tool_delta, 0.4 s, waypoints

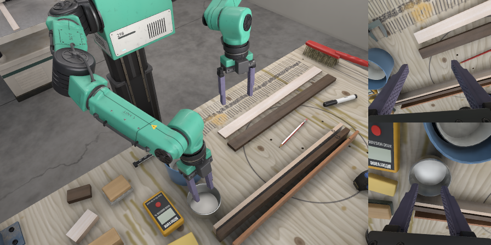R 0 665 355, 14 98 -15, 73 0 68, 42. L 117 566 616, 5 99 -14, 94 0 35, 80. Camera 747, -6 74 67, 100 8 0

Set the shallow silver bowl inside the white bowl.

R509501546500500500500 L500500501
